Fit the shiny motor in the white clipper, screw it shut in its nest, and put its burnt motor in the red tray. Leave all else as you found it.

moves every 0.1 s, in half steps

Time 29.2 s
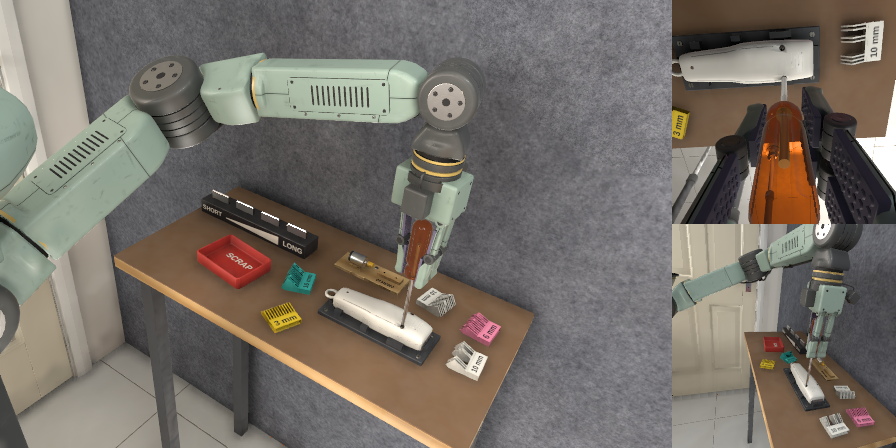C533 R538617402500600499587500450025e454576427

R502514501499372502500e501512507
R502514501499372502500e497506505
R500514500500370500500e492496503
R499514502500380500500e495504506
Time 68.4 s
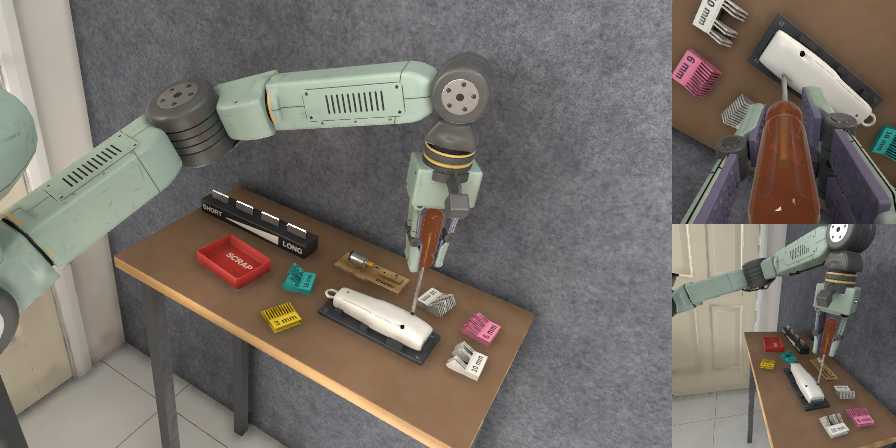C533 R543617409500600502402500483025e458583427

R500514500499370502500
R502514501497370501500e500500500
R500514500497370501500
R500514500497370501500
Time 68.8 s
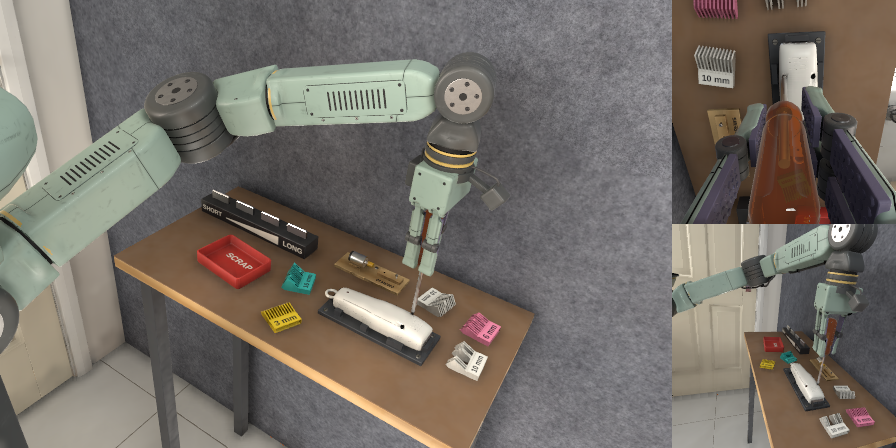C533 R543617409499600501452500412025e458580426

R500514500499370502500
R502514501499370502500
R502514501497370501500
R500514500498370499500
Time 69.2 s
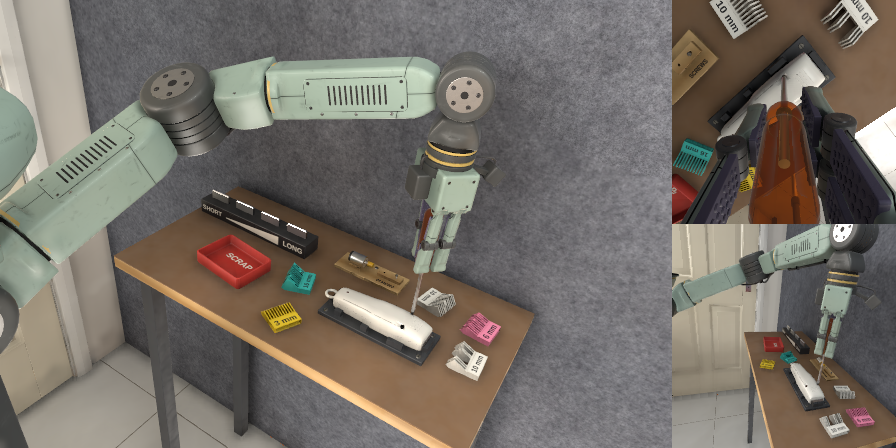C533 R543617409499600500538500407025e457577425

R500514500500370500500e494496504
R502514501499374502500e497506505
R502514501497372501500e497504505
R502514501498372499500e495502506
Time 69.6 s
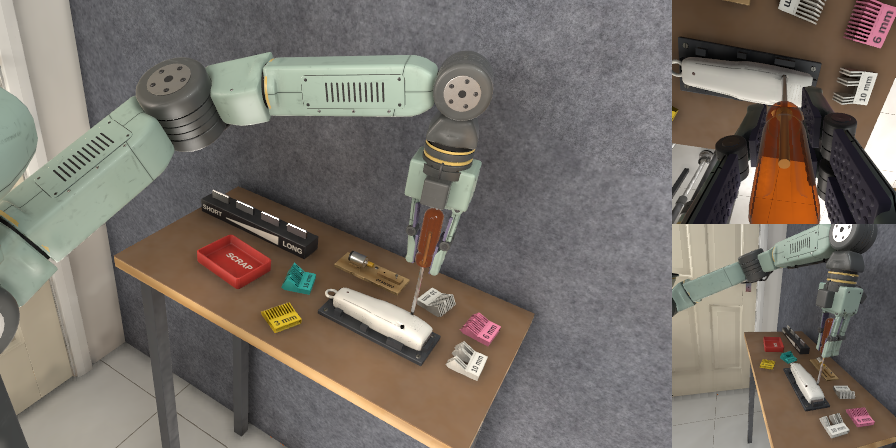C533 R543617409500600499596500472025e456576425

R500514500500370500500e499512511
R502514501499370502500
R502514501497378501500
R502514501498420499500
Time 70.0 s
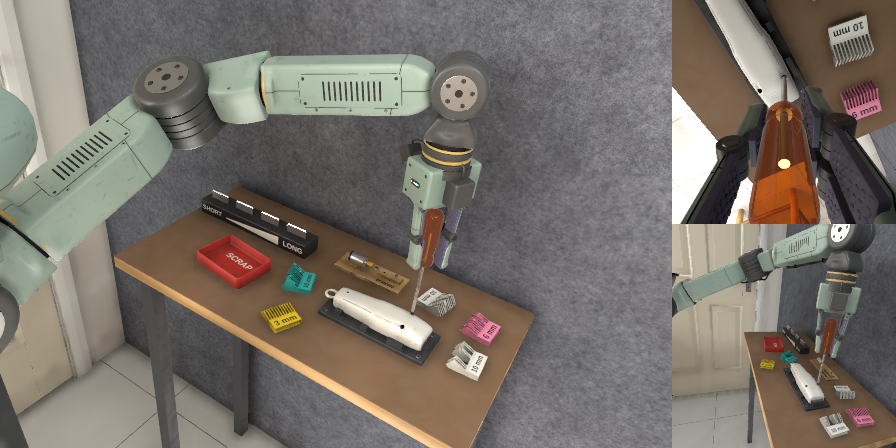C533 R543617409501600499583500556025e455575425

R500514500500466500500
R502514501
R502514501
R502512501499504502500
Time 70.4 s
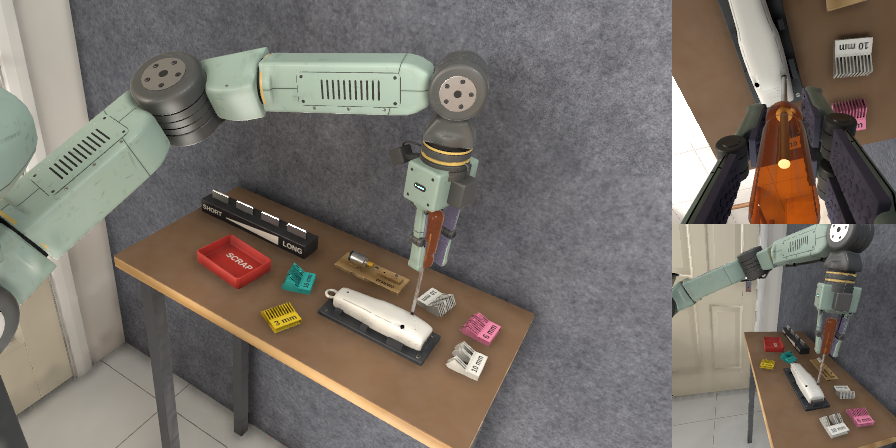C533 R543617409501600499574500567025e455574425

R502506501500546500500
R502500501500592500500
R500500500500616500500
R500500500500624500500
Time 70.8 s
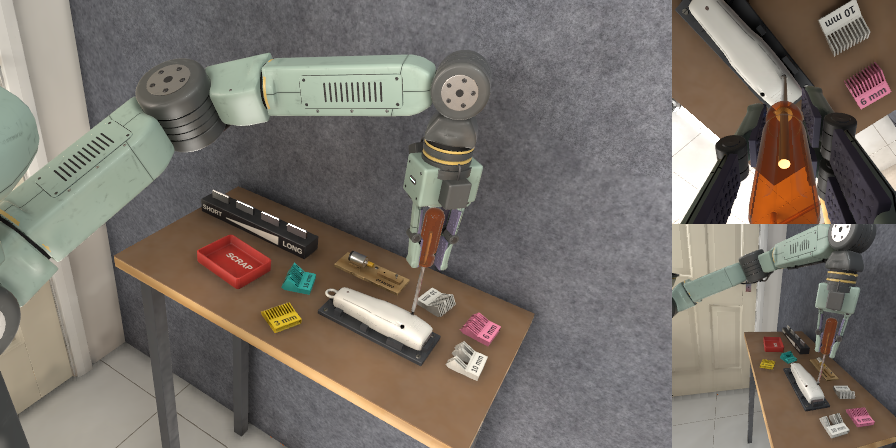C533 R543617409500600498598500520025e456577426

R500500500500622500500
R502500501500620500500
R500500500500622500500
R500500500500622500500
